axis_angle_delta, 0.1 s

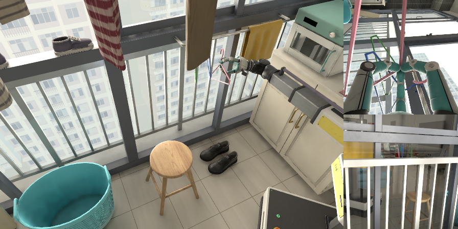R 773 -386 1058, 91 40 14, 10 -54 84, 3, tips 0 -10 132, 8 4 132, -8 5 132. Camera 640 721 1768, 24 -65 -72, -94 -35 0

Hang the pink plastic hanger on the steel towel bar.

position: 0.6 -3.6 2.1; rotation: -0.51 -0.75 -0.42 9.6; gripper: 0.0; thumb: 0.0 0.7 -0.4; index: -0.9 -0.9 -0.9; middle: 1.0 -0.7 -0.9
